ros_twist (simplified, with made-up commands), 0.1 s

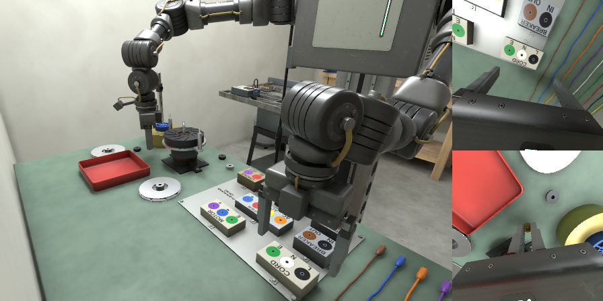R 504 -457 907, 0 0 -100, -51 -86 0, 14. L 640 153 960, 0 0 -100, 0 100 0, 110. Base. Camera 956 278 1253, -69 -60 -40, -67 74 3

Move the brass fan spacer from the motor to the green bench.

right_twist: {linear: {x: 0.001, y: -0.005, z: -0.079}, angular: {x: 0.03, y: -0.05, z: -0.46}}
right_gripper: {position: 0.000}
left_twist: {linear: {x: 0.000, y: 0.000, z: 0.000}, angular: {x: 0.00, y: 0.00, z: 0.00}}
left_gripper: {position: 0.110}
cmd_vel: {linear: {x: 0.000, y: 0.000}, angular: {z: 0.00}}
